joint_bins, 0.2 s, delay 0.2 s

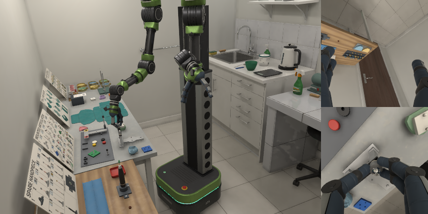R joints -20 14 71 8 -51 165, 558 -38 915, -9 -5 -99, -85 -51 10, 12, tips 0 -15 145, 12 13 146, -12 15 146. L joints 36 -3 134 -45 -79 -108, 390 562 1230, 41 46 -79, -38 87 31, 126, tips 0 75 145, 12 -74 147, -12 -74 147. Torso joints 827. Base. Camera 1191 1432 1705, -51 -76 -40, -81 59 -8

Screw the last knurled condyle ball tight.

134 135 119 169 97 35 39 128 125 128 128 130 128 128 129 128 128 128 128 128 128 128 255 128 128 128 128 128 128 128 128 128 128 128 128 128
